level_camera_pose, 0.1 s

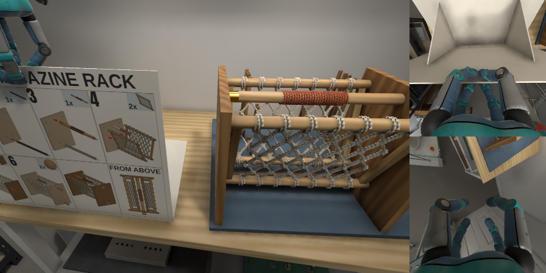R 371 -22 -12, 19 94 29, 95 -25 19, 45, tips 0 -29 123, 29 0 123, 0 29 123, -29 0 123. L -271 90 290, -5 100 -5, 82 7 57, 3, tips 0 10 120, 9 0 122, 0 -6 121, -6 0 121. Base. Head 37 34. Camera 379, 0 56 83, 100 0 0
R593495247519594529595475519045t500500500i500500500m500500500r500500500 L432523323495600495582507557003t500500500i500500500m500500500r500500500 B500500500 E500500

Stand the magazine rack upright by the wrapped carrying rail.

R593494247519594529595475519045i501500500 L433523324495600494582507557000t500493496i472494478m501527477r528496473
